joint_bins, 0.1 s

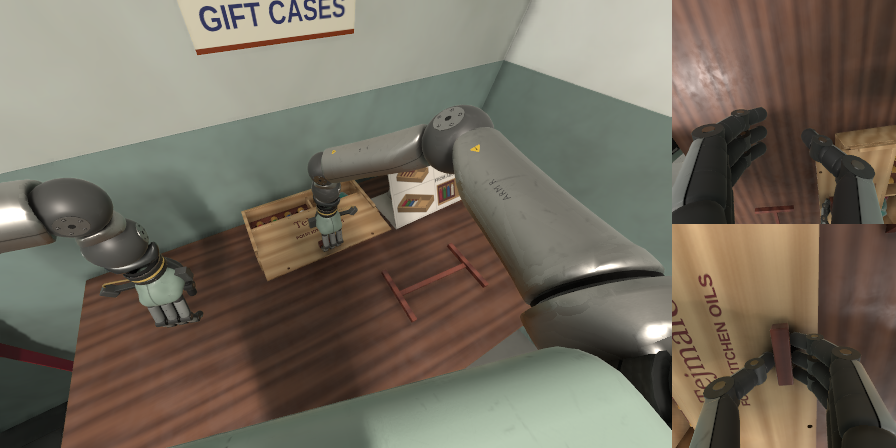R joints 94 9 -126 72 -56 14 -38, 601 -89 890, 1 1 -100, -97 -23 -1, 16, tips 0 -19 145, 23 15 147, 0 16 146, -23 16 147. L joints 112 55 -121 129 -73 2 -20, 408 264 1011, 0 -1 -100, 100 0 0, 39, tips 0 30 145, 23 -28 147, 0 -27 147, -23 -28 146. Torso joints 822. Base. Head -12 50. Camera 130 -15 1544, 63 -14 -77, -21 -98 0

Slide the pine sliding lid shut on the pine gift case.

126 121 126 112 128 135 122 35 128 128 128 128 129 128 128 129 128 128 129 128 128 128 128 128 128 128 128 80 128 128 128 128 128 128 128 128 128 128 128 128 129 128 128 128 128 128
